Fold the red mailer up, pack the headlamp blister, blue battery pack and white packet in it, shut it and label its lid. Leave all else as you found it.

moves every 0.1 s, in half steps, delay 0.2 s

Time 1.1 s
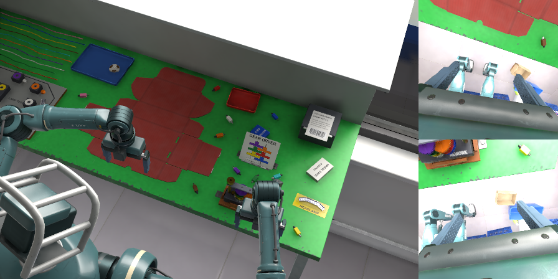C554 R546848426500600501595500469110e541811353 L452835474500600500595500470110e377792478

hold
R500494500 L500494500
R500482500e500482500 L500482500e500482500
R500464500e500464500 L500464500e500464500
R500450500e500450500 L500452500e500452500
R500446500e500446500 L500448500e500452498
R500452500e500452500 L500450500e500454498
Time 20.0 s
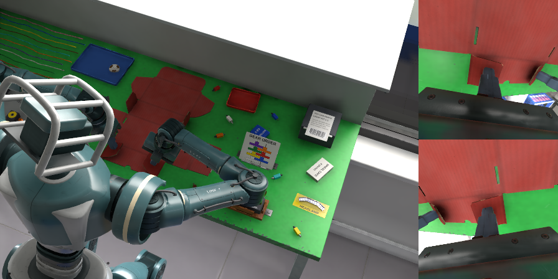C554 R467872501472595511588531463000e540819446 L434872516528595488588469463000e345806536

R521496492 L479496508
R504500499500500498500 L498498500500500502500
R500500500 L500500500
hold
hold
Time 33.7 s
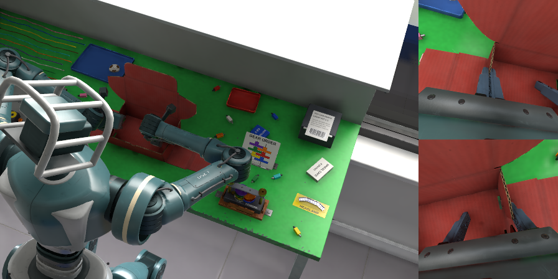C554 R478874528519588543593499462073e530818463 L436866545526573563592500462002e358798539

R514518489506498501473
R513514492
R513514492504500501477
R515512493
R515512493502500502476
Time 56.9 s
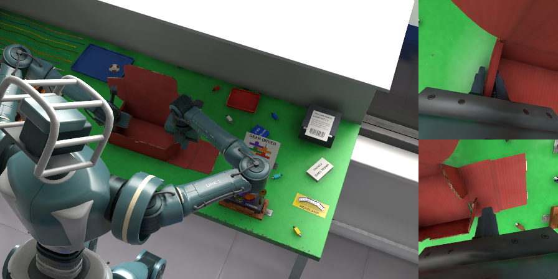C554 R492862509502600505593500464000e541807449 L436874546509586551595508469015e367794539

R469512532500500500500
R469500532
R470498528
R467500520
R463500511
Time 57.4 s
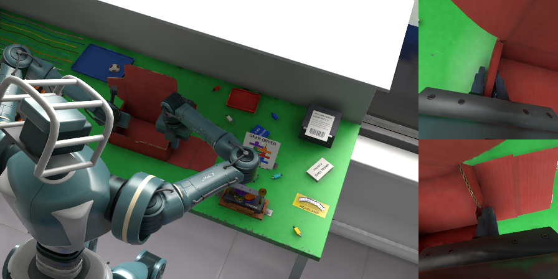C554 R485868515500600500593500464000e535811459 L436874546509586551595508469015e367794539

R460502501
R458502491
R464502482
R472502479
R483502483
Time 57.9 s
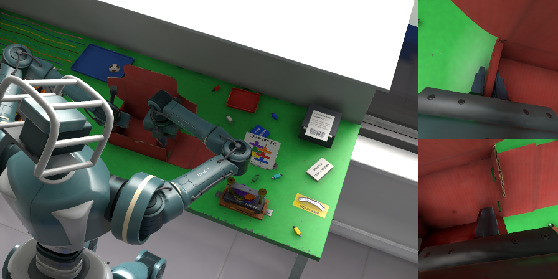C554 R474868516500600500593500464000e530812465 L436874546509586551595508469015e367794539

R493502493
R516502511
R537502526
R555500523
R565500509
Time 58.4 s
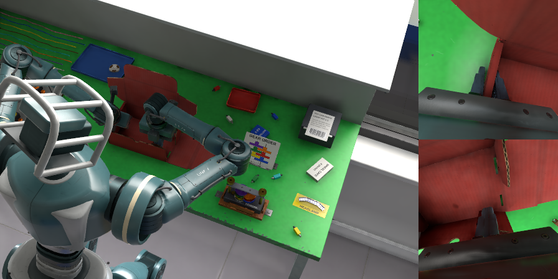C554 R472868514500600500593500464000e529812466 L436874546509586551595508469015e367794539

R571498485
R576498468
R593496465
R614496467
R621496470
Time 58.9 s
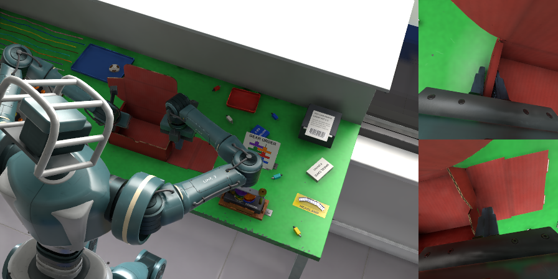C554 R491867512500600500593500464000e537811456 L436874546509586551595508469015e367794539

R617500473
R602518478
R587536485
R552532493
hold
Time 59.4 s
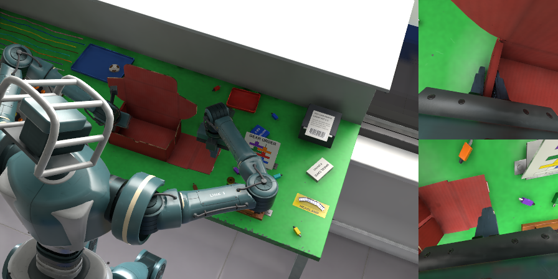C554 R517868506500600500593500464000e545809436 L436874546509586551595508469015e367794539

hold
R500500500
R500504500
R496520503
R494534503
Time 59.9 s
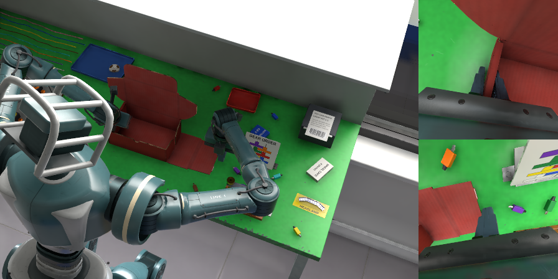C554 R524871504500600500593500464000e546810433 L436874546509586551595508469015e367794539

R496532503
R496520503
R489508506
R483506507
R483504507
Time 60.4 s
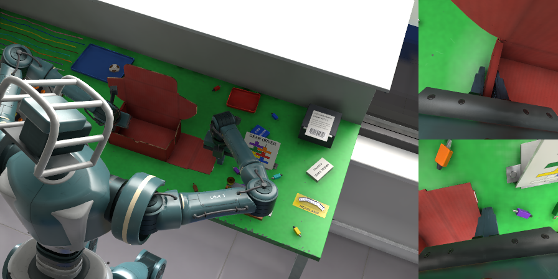C554 R523877505501600500593500464000e545812434 L436874546509586551595508469015e367794539

R491500504
R494484503
R492466503
R489454506
R483454507e501476508
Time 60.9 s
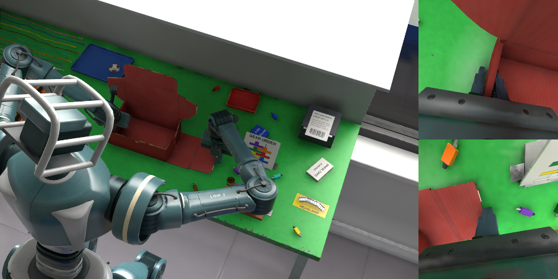C554 R521875505501600500593499464000e545812435 L436874546509586551595508469015e367794539

R477456510e499480514
R472460511
R466462514
R462466515
R468474512498498500500
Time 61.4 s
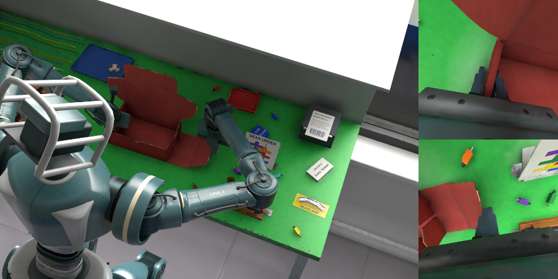C554 R517863507501600500593499464000e545808437 L436874546509586551595508469015e366794539

R483488507
R526518495501500506500
R566546484506500513500
R568564480507500515500
R542566484505500515500
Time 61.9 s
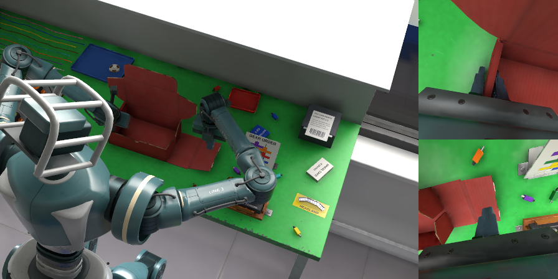C554 R516861508499600500593501464000e544807440 L436874546509586551595508469015e367794539

R515558495505500515500
R498546502507500515500
R485526507504500509500
R479506508501500506500
R483482509500500502500
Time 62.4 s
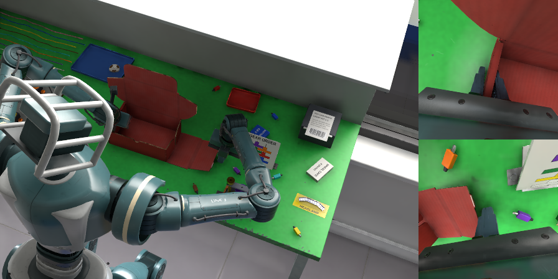C554 R523875505486599505592515465000e546812430 L436874546509586551595508469015e367794539

R489466506500500498500
R487456506
R477456510500500502500
R470462514504500509500
R464466517504500513500
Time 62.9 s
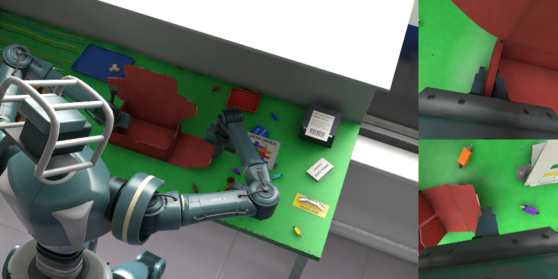C554 R519870507484599506592517465000e546811431 L436874546509586551595508469015e367794539

R456470518507500519500e499490508
R451476521508500521500e499498506
R447492522507500519500e496508513
R451512521504500513500e495512517
R475540510500500502500
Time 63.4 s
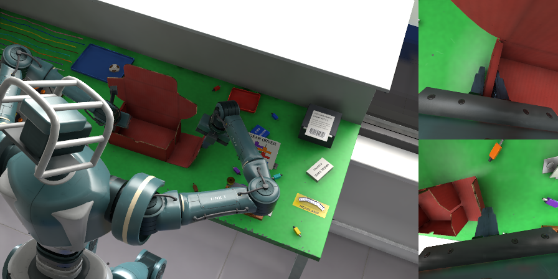C554 R508860511471595511589532466000e546809433 L436874546509586551595508469015e367794539

R502560500497500492500
R515570495494500487500
R513564496491500485500
R506528499496500487500
R502484502504500489500
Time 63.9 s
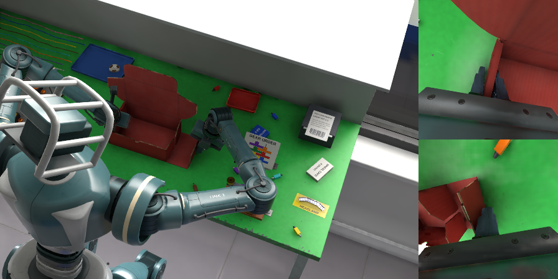C554 R505872512473596510590528466000e545813436 L436874546509586551595508469015e366794539

R491450506512500486500
R481438507513500481510
R470438514514502475507
R462444517511504472511
R455452520507504468500
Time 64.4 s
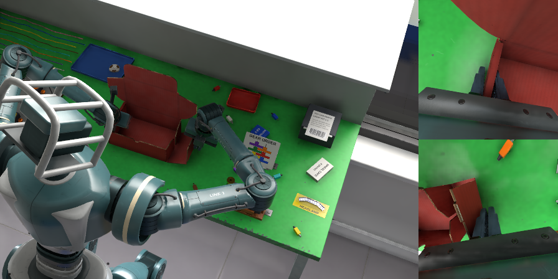C554 R504866513485598515592519467004e545811437 L436874546509586551595508469015e366794539

R453460521505504469523
R453474519505504481500
R454486516506502497532
R453502523
R454512528499498504519e477500541
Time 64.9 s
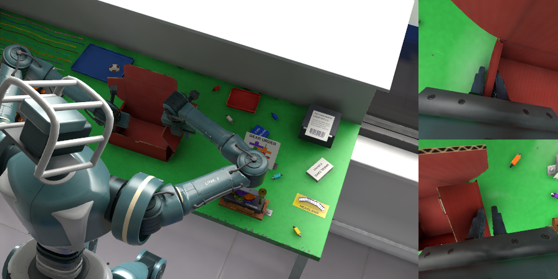C554 R492854517511597522593498464020e539805452 L436874546509585551595508469015e367794539

R464514527494498503500
R476514523
R493524516509500496500
R504534513525500491497
R508538513531500490500
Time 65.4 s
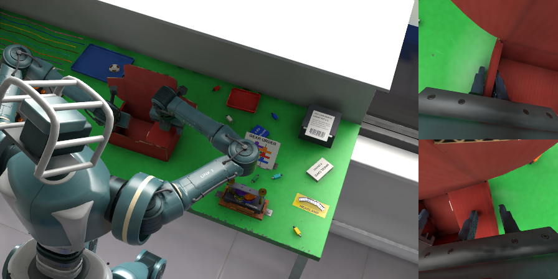C554 R482856523508597522594500465043e534805461 L436874546509585551595508469015e367794539

R507540515530500488497
R505542517530502486500
R505544515530504485500
R504544509516502489500
R503540504499502496485
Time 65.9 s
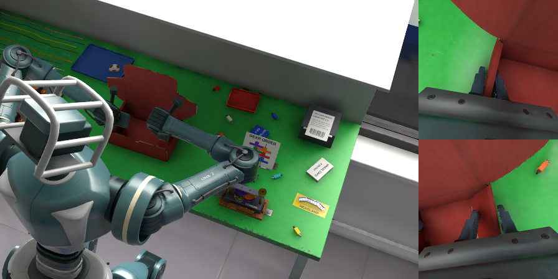C554 R483864526517588544593500464038e535811459 L436874546509585551595508469015e367794539

R508524499493504497500
R511508496495504493480
R519504493494508487500 L499514504
R525502491491512481500
hold
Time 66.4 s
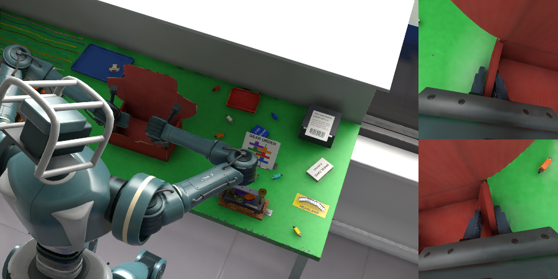C554 R484870527522584549593498463025e534814459 L436874546509585551595508469015e367794539

R508504499
R504504501495504495494
hold
hold
R504510501497504494497
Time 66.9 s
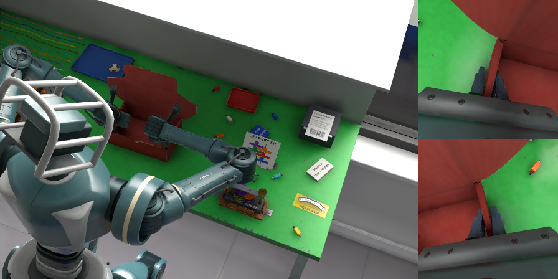C554 R486870526528584547591492460013e534813460 L436874546509585551595508469015e366794539

R504518501
R504528501
R504536501495504497505
R502540500
R502540500495504495510
R504536499
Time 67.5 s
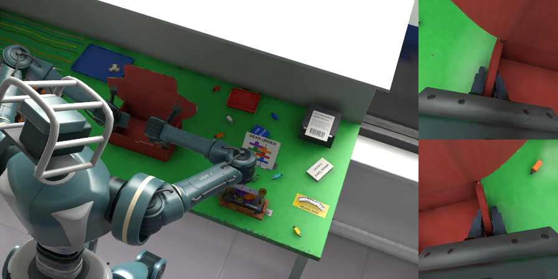C554 R487871526527584547591492460015e534814460 L436874546509585551595508469015e367794539

R504538499
R502534502
R502534502
R502534502503504495490
hold
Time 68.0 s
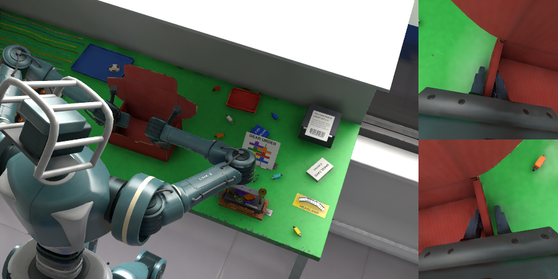C554 R487873526527585544591491461025e533815460 L436874546509585551595508469015e367794539

hold
hold
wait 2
R503514504506502497506 L500504502504500499507
R501496504507500503514 L502494500503502493515
R501480504509496506500 L504482501502506489500
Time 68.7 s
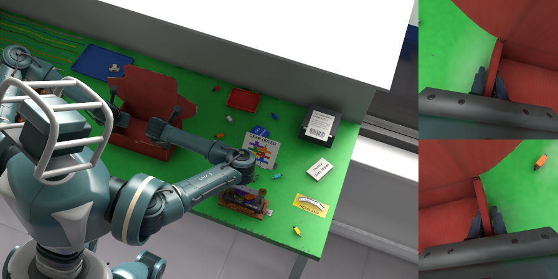C554 R486874526526586544592492461016e533815460 L436874546509585551595508469015e367794539

R500464500510494508500 L501466496500508488500
R490434479505496507500 L492434477499506492500
R486408456497498505503 L480410457494502499504
R497400438485500507500 L461400452483500505500
R516406428471500509507 L441406456472500511506
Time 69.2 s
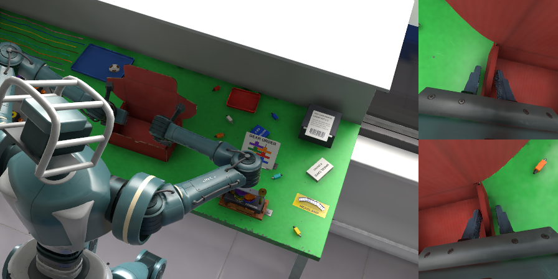C554 R485866525519586548593500464030e537812456 L436866544518585549593500465030e360790538

R535414421456500516500 L419416466458500518500
R552426418449506519500 L404428474449500521490
R580450427463532519500 L394450499458500516500e402498463
R605474439480558512505 L386472522475500510486e393512456
R618488444491574508500 L382486535485500507500
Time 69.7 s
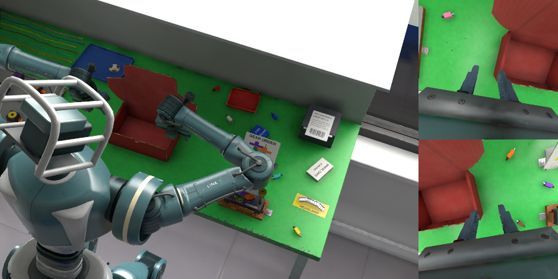C554 R491842506509597523593500463040e542799445 L420843534509597523594500465034e341779532

R620492444493578505500 L381490540487498506489
R618492444493576505500 L381494540489498506500
R616494447495576505505 L381498540489500506489
R616496447497576507500 L381500540489500506500
R614498447497576507500 L389502536489500504500
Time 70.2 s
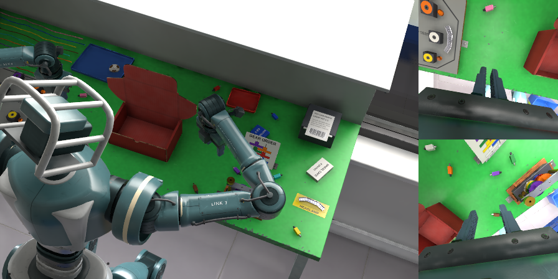C554 R520838490508599507555501416045e548799421 L390837542503600507594500465010e315786519

R614500447497574507500 L429502523492500503500
R614500447499574506505 L471502509
R616500447501574506500
R607502450499570506500
R567502468499544504500
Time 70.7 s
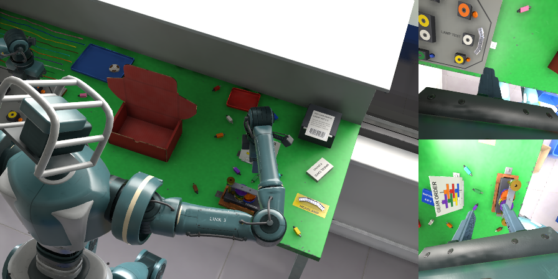C554 R550837476503600500488501401055e547800403 L368837549501600500593499464000e304793509

R525500490500516500500
hold
hold
hold
hold
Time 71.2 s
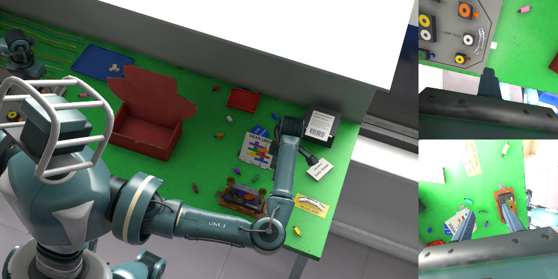C554 R565837469500600500456500410055e546801399 L368837549500600500594500465000e304793509

hold
L500500498
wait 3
B501498500
R500498500 B502493500
B504486500
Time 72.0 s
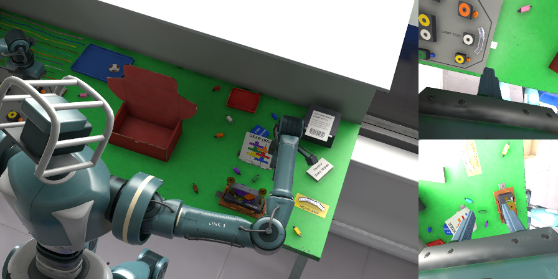C554 R565837470500600500456500410055e546801399 L368837549500600500594500465000e304793509

R502502500 B506478500
B508472500
B510468500
B510467500
B510467500
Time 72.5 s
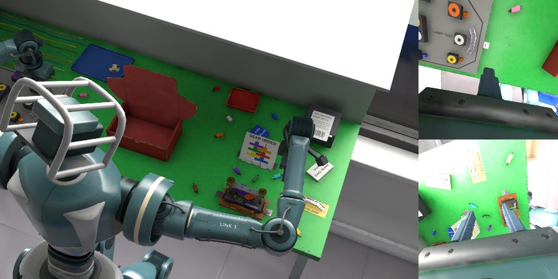C554 R573837469500600500456500410055e555801398 L377837548500600500594500465000e313793508

B509468500
B509471500
B507477500
B505484500
B502491500
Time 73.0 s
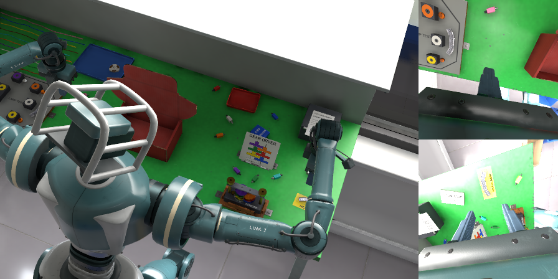C554 R591837467500600500456500410055e572801396 L395837546500600500594500465000e331793506

R498498500 L498500500
hold
hold
hold
hold
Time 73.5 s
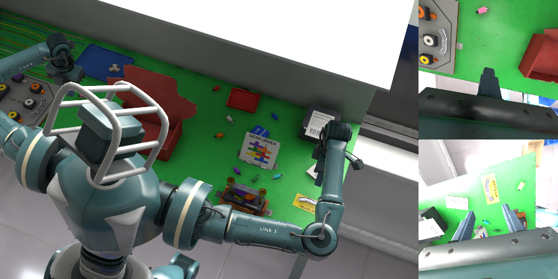C554 R596837466500600500456500410055e577801396 L399837545500600500594500465000e335793506

R504548497
R506594497
R507618495
R508608497
R504568497
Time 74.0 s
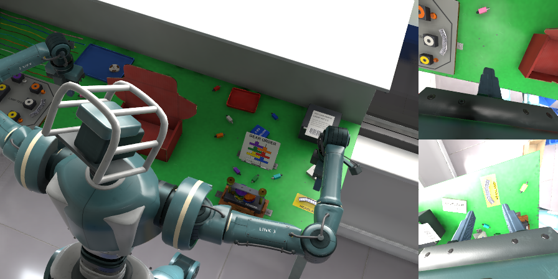C554 R596846466500600500456500410055e576802394 L399837545500600500594500465000e335793506

hold
R500500500
hold
hold
hold
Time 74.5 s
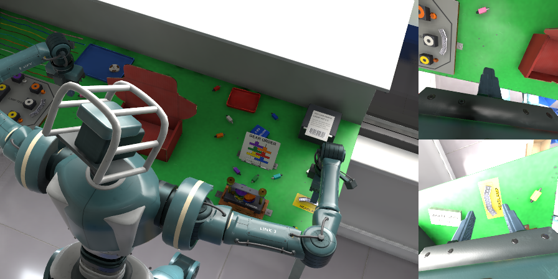C554 R597861465500600500456500410055e576803393 L399837545500600500594500465000e335793506

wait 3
R495532497
R491566494
R493574495
R498560498
R500534500
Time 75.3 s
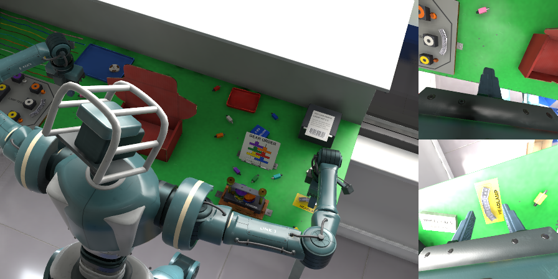C554 R596870464500600500456500410055e576804393 L399837545500600500594500465000e335793506

hold
hold
R500500500500500500496
hold
R500500500500500500496
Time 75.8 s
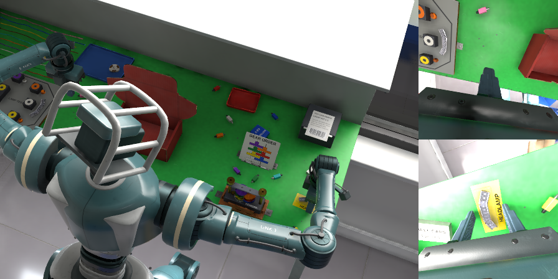C554 R596876465500600500456500410055e576805394 L399837545500600500594500465000e335793506

hold
R500500502500500500496
hold
R500500500500500500496
hold
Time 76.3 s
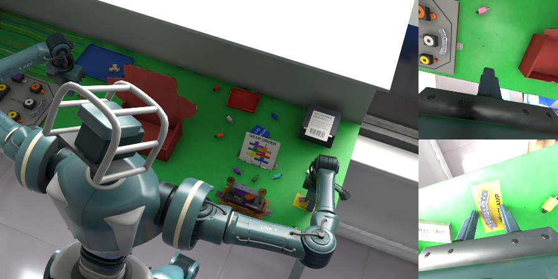C554 R596876465500600500456500410045e576805394 L399837545500600500594500465000e335793506

R500500500500500500496
R500500500
R500500500500500500496
hold
R500500500500500500496
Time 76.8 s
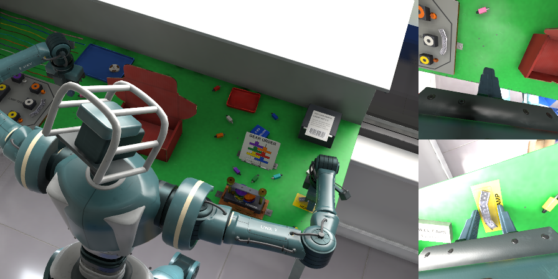C554 R596876465500600500456500410033e576805394 L399837545500600500594500465000e335793506

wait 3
R500496500500500500496
R500484500
R500442502
R500400502
R500378500
R494378501500498500500
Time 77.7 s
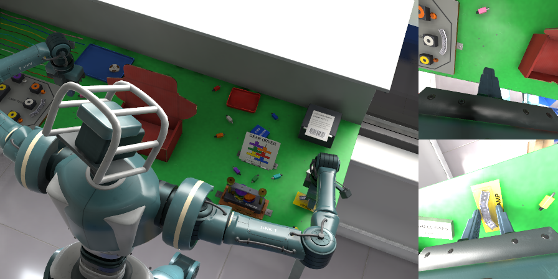C554 R596870465500600500456500410031e576804393 L399837545500600500594500465000e335793506

R473386511500490500500
R447402522498478502500
R419438533498466500500
R396472541500458500500e508492533 Le500502500
R384492543500454500500e507494539
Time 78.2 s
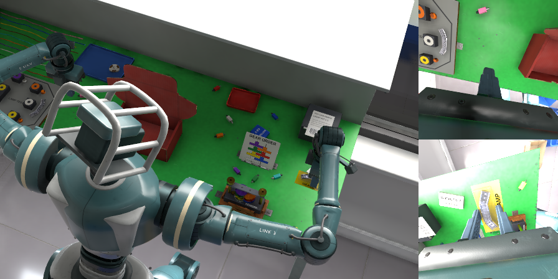C554 R593843466500600501461501408031e577802395 L399837545500600500594500465000e335793506

R384498543500452502500e507496552
R384502545500452502500e505494564
R382502545500452502500e505498574
R382502545500452502500e501496583
R384504543500452502500
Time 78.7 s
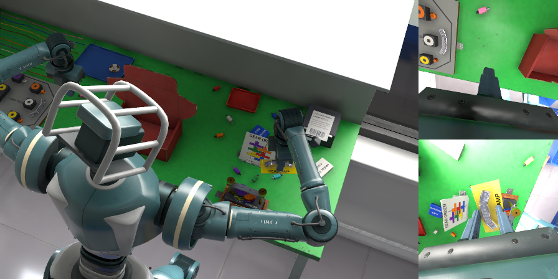C554 R562837478501600500504500400031e578800407 L399837545500600500594500465000e335793506

R384504545500452502500
R384508545500454502500
R384510545500454500500
R384512543500452500500
R384514543500452500500e452500608
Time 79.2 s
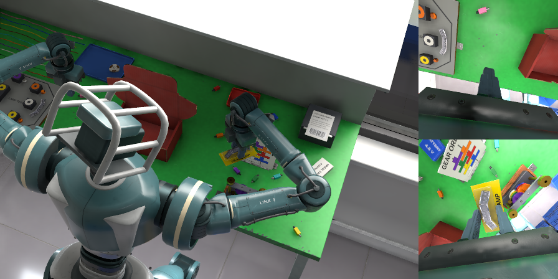C554 R531838490500600500546500411031e576800432 L399837545500600500594500465000e335793506

R384514543500454502500e440498606
R384514545500452502500e431498602
R386514545500452502500
R384514545502452502500
R391512540502458502500
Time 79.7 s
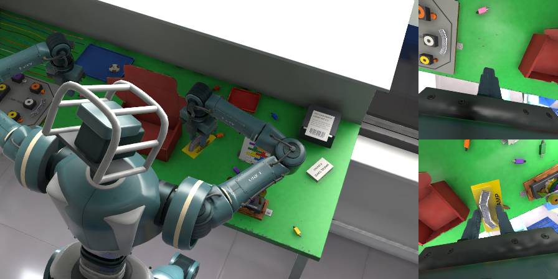C554 R501841501500600499579499439031e562800461 L399837545500600500594500465000e335793506

R431508524500472500500
R475504510
hold
R502500500
R497500505
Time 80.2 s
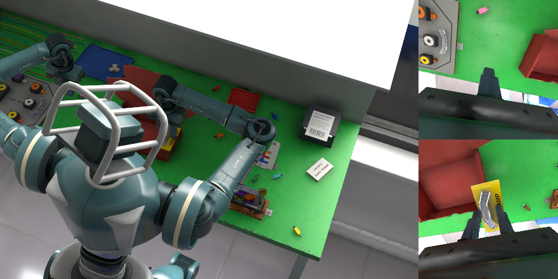C554 R479844509500600500594499465031e546800477 L399837545500600500594500465000e335793506

R479508532
R461518566
R448524584
R448532584
R470566550
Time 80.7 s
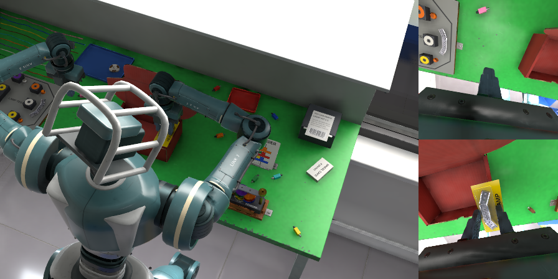C554 R477845514500600499594500465031e540801480 L399837545500600500594500465000e335793506

R494598513
R505606495
R503594495
R500570498502500500500
R500544498502500500513
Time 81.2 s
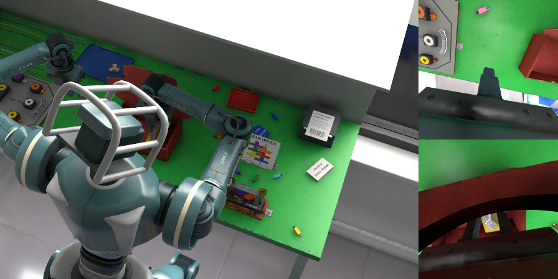C554 R469861526500600499593499465031e531810484 L399837545500600500594500465000e335793506

R502520498
hold
hold
hold
hold
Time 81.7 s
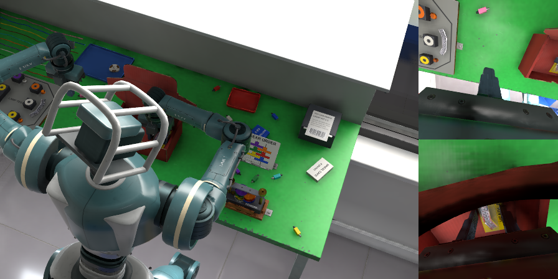C554 R469875526500600500593500464044e531815484 L399837545500600500594500465000e335793506

R500448502
R500396502
R506372497500502500500
R517378491500502500504
R547400479500506500500
R577426464498510500508
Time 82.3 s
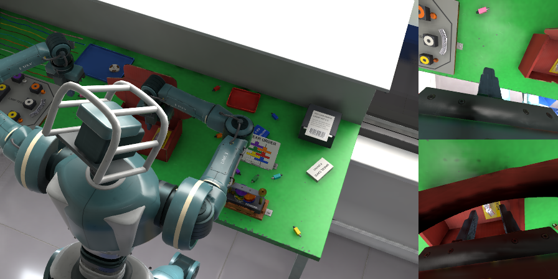C554 R470858526500600500593500464044e532806484 L399837545500600500594500465000e335793506

R601456453498512500500
R611476450498512500505
R615488449498514500500
R616490455500514500504
R621492472500514500500
